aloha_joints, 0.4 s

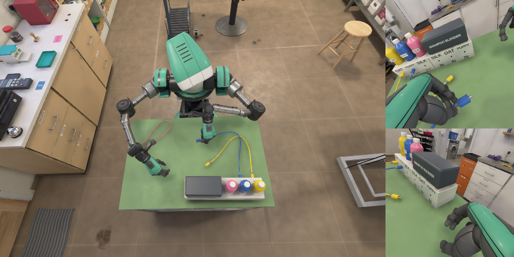R joints 114 49 -82 76 112 -60 4, 678 -160 77, -15 38 -91, 88 47 5, 28, tips 15 25 124, 23 68 125, 7 69 125, -10 40 66, -21 39 60. L joints 104 41 -61 127 61 -104 92, 510 64 91, 6 -22 -97, -97 -25 0, 2, tips 15 -36 125, 24 -53 126, 6 -52 126, -10 -41 57, -21 -41 52. Torso joints 90. Base. Camera 944 59 1120, -45 -5 -89, 0 100 -6
[1.811, 0.715, -1.069, 2.211, 1.059, -1.814, 1.614, 0.02, 0.015, -0.036, 0.125, 0.024, -0.053, 0.126, 0.006, -0.052, 0.126, -0.010, -0.041, 0.057, -0.021, -0.041, 0.052, 1.994, 0.849, -1.429, 1.334, 1.956, -1.056, 0.062, 0.30, 0.015, 0.025, 0.124, 0.023, 0.068, 0.125, 0.007, 0.069, 0.125, -0.010, 0.040, 0.066, -0.021, 0.039, 0.060, 0.090, 0.000, 0.000, 0.000]

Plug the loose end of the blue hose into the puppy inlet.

[2.034, 0.681, -1.124, 2.048, 1.237, -1.800, 1.872, 0.00, 0.017, -0.052, 0.120, 0.022, -0.045, 0.123, 0.005, -0.045, 0.122, -0.010, -0.043, 0.055, -0.021, -0.041, 0.051, 1.996, 0.849, -1.429, 1.335, 1.955, -1.057, 0.063, 0.30, 0.015, 0.025, 0.124, 0.023, 0.068, 0.125, 0.007, 0.068, 0.125, -0.010, 0.040, 0.066, -0.021, 0.039, 0.060, 0.089, 0.000, 0.000, 0.000]
